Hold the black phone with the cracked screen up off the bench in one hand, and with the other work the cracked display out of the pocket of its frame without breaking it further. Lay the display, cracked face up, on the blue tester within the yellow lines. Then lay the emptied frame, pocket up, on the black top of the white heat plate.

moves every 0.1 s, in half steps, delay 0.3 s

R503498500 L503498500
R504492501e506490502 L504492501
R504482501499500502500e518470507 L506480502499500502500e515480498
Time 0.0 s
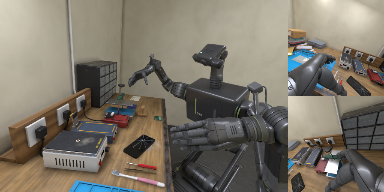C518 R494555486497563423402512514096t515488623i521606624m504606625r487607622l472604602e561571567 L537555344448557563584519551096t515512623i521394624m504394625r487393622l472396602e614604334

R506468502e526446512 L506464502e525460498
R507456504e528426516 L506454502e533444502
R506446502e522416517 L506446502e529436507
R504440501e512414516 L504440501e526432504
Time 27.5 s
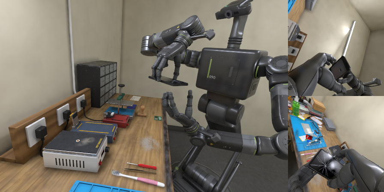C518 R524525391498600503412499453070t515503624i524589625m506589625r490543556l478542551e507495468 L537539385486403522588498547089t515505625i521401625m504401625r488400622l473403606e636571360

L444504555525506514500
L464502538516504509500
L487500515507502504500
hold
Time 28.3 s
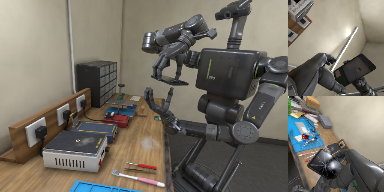C518 R525524391498600503409499459070t515503624i524589625m506589625r490543556l478542551e509491466 L521541399501400498592500540089t515505625i521401625m504401625r488400622l473403606e612575384

R504496498 L504498498
hold
hold
hold
L503498500
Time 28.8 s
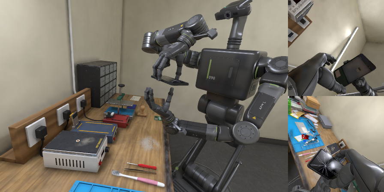C518 R525524390498600503409499459070t515503624i524589625m506589625r490543556l478542551e509491466 L522541399500400498592500540089t515505625i521401625m504401625r488400622l473403606e612576384

hold
L504486498497500500500
L507462495491500498500
L507446492490500496500
L505448494e507486474
L503460500496500499500
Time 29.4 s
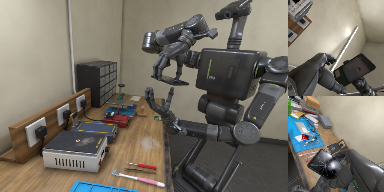C518 R525524390498600503409499459070t515503624i524589625m506589625r490543556l478542551e509491465 L522539398500400500592500540089t515505625i521401625m504401625r488400622l473403606e613576383

R502498501 L503468503
L502480501
hold
hold
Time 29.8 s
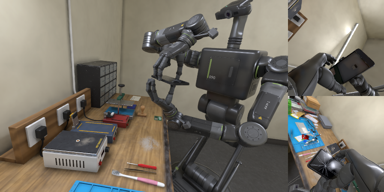C518 R525524390498600503409499459070t515503624i524589625m506589625r490543556l478542551e509490465 L522530398499400504592500540089t515505625i521401625m504401625r488400622l473403606e614573378

hold
Rm499490498 Lt500499500i500503500m500503500r500503500l500511503
Lt500497500i500505500m500505500r500505500l500515504
Lt500497500i500505500m500505500r500505500
Lt500497500i500505500m500505500r500505500l500507501
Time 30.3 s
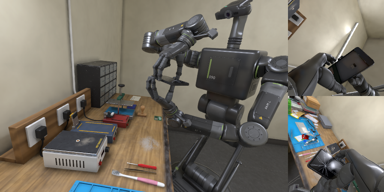C518 R525524390498600503409499459070t515503624i524589625m506589625r490543556l478542551e509491465 L522528398499400505592500540089t515505625i521401625m504401625r488400622l473403606e614573377

Lt500497499i500505500m500505500r500505500l500504500
Li500505500m500505500r500505500l500503500
Lt500497500i500505500m500505500r500505500l500504500
Lt500494500i500499500m500499500r500505500l500504500
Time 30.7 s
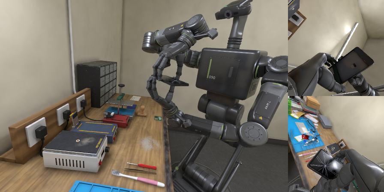C518 R525524390498600503409499459070t515503624i524588625m506588625r490543556l478542551e509490465 L522529398499400504592500540079t515501625i521408625m504408625r488407622l473419610e614573377

Lt500494500i500499500m500499500r500505500
Rt499519500m500491499 Lt500492501i500505501m500502500r500501500l500491500
Lt501480500i500513500m500507500r500503500
Lt501467497i500519499m500511499r500505500
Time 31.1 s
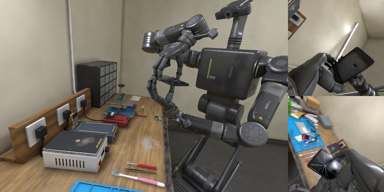C518 R525524390498600503409499459070t516503624i524588625m506588625r490543556l478542551e509490465 L522529398499400504592500540073t515498624i521409625m504409625r488412622l473424609e614573377

Lt502464495i499520499m500511499r500506500
Lt502464495i499520499
Lt502464495m500511499r500505500l500501500
Rt498519499 Lr500504500
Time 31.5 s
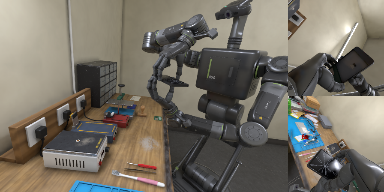C518 R525524390498600503409499459070t516503625i524588625m506588625r490543556l478542551e509490465 L522528398499400505592500540070t515496625i521411625m504411625r488413621l473414610e614573377

Lr500504500
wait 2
Rt499509500i500496500m500495499
Rt501500500i500499500m500499500
Rt500499500i500501500m500501500
Rt500499500i500502500m500502500
Rt500498500i500502500m500502500
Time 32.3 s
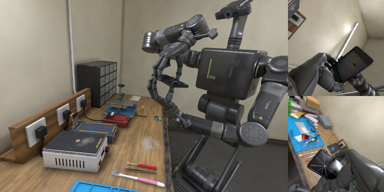C518 R525524390498600503409499459071t515502624i524589625m506588625r490543556l478542551e509491465 L522528398498400505591500540070t515495625i521411626m504410626r487416621l473415610e614573377

Rt500497500i500503500m500503500
Rt500493500i500509500m500509500r500499504l500499503
Rt499495500
Rr500498507l501498506
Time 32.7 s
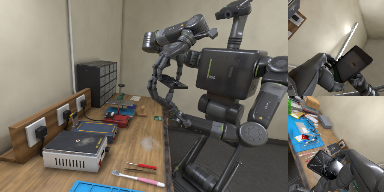C518 R525524390498600503409499459075t516500624i524591625m506590625r490543556l478542551e509490465 L522529397498400504591500540070t515495625i521411625m504410626r487416622l473415610e614573377

Rl501499503
Rr500501503l500500503
Rr500500502l500500502
Rr500500502
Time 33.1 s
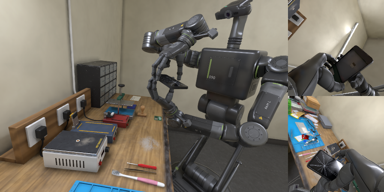C518 R525524390498600503409499459090t515494624i524599625m506599625r490541562l478540556e509490465 L522529398499400504592500540070t515495625i521411625m504410626r487416622l473415610e614573377

Rr500499502
Rl500500501
R503498500
R507502492r500500501
R512506484502502501500e511492481
R514508478l501499501e517484475
R515506476504502501500e518478476
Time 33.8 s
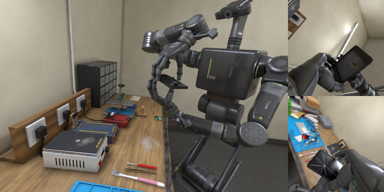C518 R525524390498600503409499459090t515494624i524599625m506599625r490540566l478540559e509490465 L522529398499400504592500540070t515495625i521411625m504410626r487416622l473415610e614573377

R515508476503502500500e517482478
R513506479503502500500e516486479
R509504487e512492484
hold
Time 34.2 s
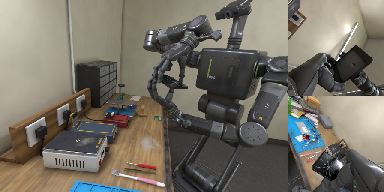C518 R527526386497600505408499460090t515494624i524599625m506599625r490540566l479539560e511488462 L522529397499400504592500540070t515495625i521411625m504410626r487416622l473415610e614573377

hold
hold
hold
Rt500506500i500494500m500494500
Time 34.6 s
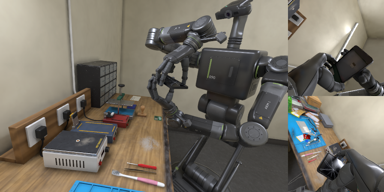C518 R529527383498600506408500461090t515494624i524599625m506599625r490540566l479539560e514486458 L522529397499400504592500540070t515495625i521411625m504410626r487416622l473415610e614573377

hold
Rt500505500i500495500m500494501
Rt500505500i500495500m500494501
Rt500506500i500495500m500495500
Ri500495500m501500500
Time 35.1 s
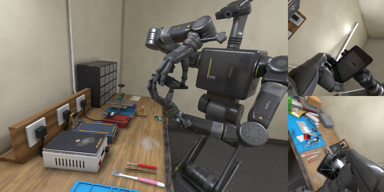C518 R529527383498600506408500461080t515499624i524594625m506594625r490540566l479539560e514486459 L522529398499400504592500540070t515495625i521411625m504410626r487416622l473415610e614573377

Rt500501500i500499500m500499500
Rt500514500i499493500m500493499r500500498l500500499 Lt501464494m500512498r501504500
Rt501527498i499486500m500486498r500500497l500500497
Rt502536495i498481499m500482497l501500497
Ri499481500r500500497
Rt502537494i499479499m499480497r500500497l501501497
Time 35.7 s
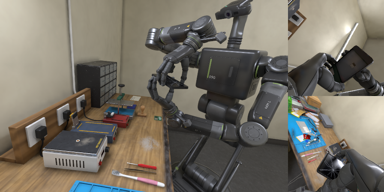C518 R529527383498600506408500461072t515504624i524591625m506591625r490540566l479539559e513486459 L522529398499400504591500540070t515495625i521411625m504411626r487416622l473415610e614573377

hold
Rr500500497l500500498
Rr500500497l500500498
hold
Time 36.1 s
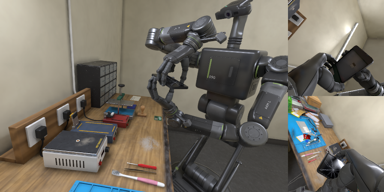C518 R529527383498600506408500461069t515506624i524590625m506590625r490540562l479540555e514486459 L522529398499400504591500540069t515495624i521411625m504411626r488416622l473415610e614573377

Rr500501497l500501498
Lt500473498i500516500m500509499r500503500
Lt500491500i500505500m500503500r500501500
Rr499501499l500501499 Lt500501500i500499500m500499500r500499500
Lt500501500i500499500m500499500r500498500l500498500
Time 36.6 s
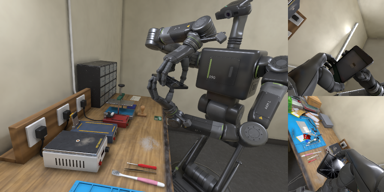C518 R529527383498600506408500461069t515505624i524590625m506590625r490540558l479540553e514486459 L522529398499400504591500540069t515495624i521411625m504411626r488416622l473415610e614573377

Lt500501500i500498500m500498500r500497500l500497500
Ri498480499r500502499 Lt500501500i500498500m500498500r500496500l501500500
Lt500506500i500494500m500495500r500492500l500496499
Lt500509500i500492500m500492500r500488500l500490497
Lt500506500i500495500m500494500r500490500
Lr500494500l500492497
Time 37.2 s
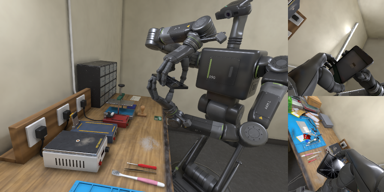C518 R529527383498600506408500461069t515505624i524590625m506590625r490542556l478541551e513486459 L522529397499400504592500540075t515498624i521408625m504408626r487413622l473413610e614573377

hold
hold
L503524500t500494500i500505500m500505500r500505500l500505502
L511546496498500499500t500489500i500511500m500510500r500511500l500509504
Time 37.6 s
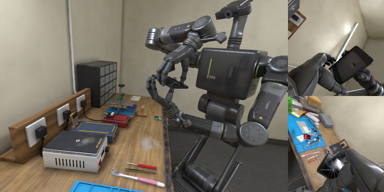C518 R529527383498600506408500461069t515505624i524590625m506590625r490543556l478541551e513486459 L522528397499400504592500540090t515506624i521401625m504401626r487401622l473402606e614573377

R502498501502500501500 L539550489487502494500t500491500i500507500m500506500r500505500l500503501
R503496500503500503500e508482497 L567530481477502490500t500492501r500505500l500501501
R504496498505500504500e510476498 L579514476475502489500t500499500i500501500m500502500r500501500l500501500
R504496498506500502500e512474495 L572500475479500490500t500495500i500503500r500504500
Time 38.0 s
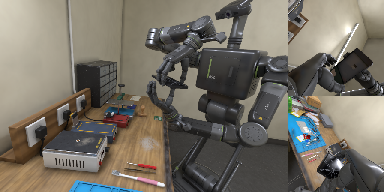C518 R528527383498600506408500461069t515505624i524590625m506590625r490543556l478541551e513486459 L523534397498400505592500540074t515498625i521409626m504408626r487408622l473409609e615574378

R502498501506500502500e510482495 L552486477487500494500t501483499i500510500m500505499
R500498503506500502500e511478496 L534478479t500501500i500501500m500502500r500501500
R500498503506500502500e511480496 L516482488t500505500i500499500m500502500l499497499
Re511480496
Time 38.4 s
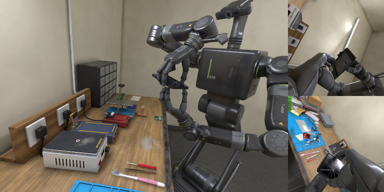C518 R529527383496599509408500461069t515505624i524590625m506590625r490543556l478541551e515483458 L537537393490403520592499539066t515492625i521412626m504410626r487411622l474413610e630574366

R502496501503500503500 L502496501
R502496501502500501500
Lr500501500
hold
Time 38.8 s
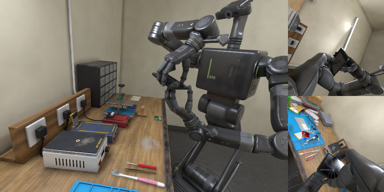C518 R529527383495599512408500461069t515505624i524590625m506590625r490543556l478541551e517479457 L540535390490403522592499539065t515493625i521413626m504413625r487412622l473414610e636572361

R500498503
hold
hold
R500498503
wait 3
L500492503
L499486502
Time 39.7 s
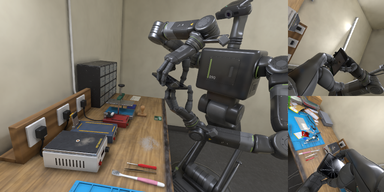C518 R529527383494599513408500461069t515505624i524590625m506590625r490543556l478541551e517478457 L540535390490403522592499539065t515493625i521413626m504413625r487412622l473413610e636572362

L500482500499502502500
L500482500
hold
hold
hold
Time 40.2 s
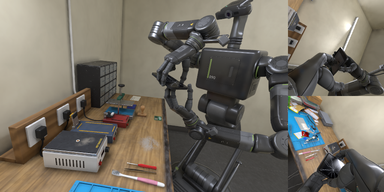C518 R529527383494599513408500461069t515505624i524590625m506590625r490543556l478541551e517478457 L540533390490403522592500539065t515493625i521413626m504413625r487412622l473413610e635571361

hold
L502494501
L502492501
L502488501
L502488501
L503488503
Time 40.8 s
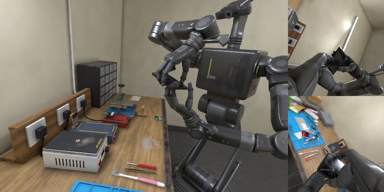C518 R528527383494599513408500461069t515505624i524590625m506590625r490543556l478541551e517478457 L540531390491403522592500539065t515493625i521413626m504413625r487412622l473413610e635571361

L503492503i501500500
L503492503
L503492503
Rt501536494i499480499m500481498 L500492500
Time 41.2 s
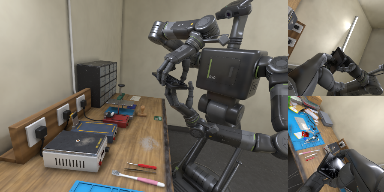C518 R529527383494599513408500461069t515505624i524590625m506590625r490543556l478541551e517478457 L540530390491403522592500539066t515493625i521413626m504413625r487412622l473413610e635571360

L498492499m501500500
hold
hold
R502502504 L502492501
